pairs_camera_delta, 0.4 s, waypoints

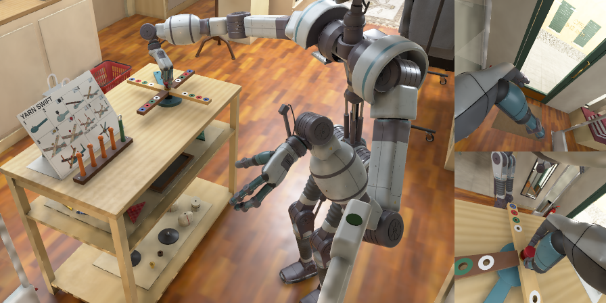R -300 -345 2227, 1 81 58, 48 51 -72, 15, tips 19 33 153, 23 82 155, 8 54 82. L 32 84 1210, -82 37 43, 8 -68 73, 119, tips 21 14 152, 30 -130 154, 6 -130 154. Base. Camera 1182, 1 -80 -61

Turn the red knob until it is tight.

R: position x=+0 y=-1 z=+1 rotation rx=-0.6 ry=+14.2 rz=+11.0 grip=-15 thumb thumb_x=+5 thumb_y=+26 thumb_z=-7 index index_x=+4 index_y=-26 index_z=-8 middle middle_x=+0 middle_y=+1 middle_z=-3 | L: position x=+0 y=+0 z=+0 rotation rx=+0.0 ry=+0.0 rz=-0.1 thumb thumb_x=+0 thumb_y=+0 thumb_z=+0 index index_x=+0 index_y=+0 index_z=+0 middle middle_x=+0 middle_y=+0 middle_z=+0 | base forward=+0 left=+0 turn_left=+0.0
